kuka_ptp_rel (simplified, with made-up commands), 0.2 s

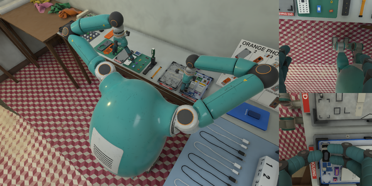R joints 138 64 -103 128 104 -68 85, 394 -109 30, 0 1 -100, 100 3 0, 9, tips 0 -13 129, 12 11 130, -12 14 131. L joints 129 108 -57 139 -46 104 -22, 277 279 199, 0 0 -100, 0 -100 0, 126, tips 0 75 145, 12 -74 147, -12 -74 147. Torso joints 365. Base. Camera -213 -258 827, 42 38 -82, 59 -80 -6

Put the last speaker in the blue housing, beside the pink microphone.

R: PTP_REL {A1 -0.51, A2 6.97, A3 -1.18, A4 2.52, A5 -1.10, A6 -1.22, A7 -5.28}
R: GRIP(4.8)
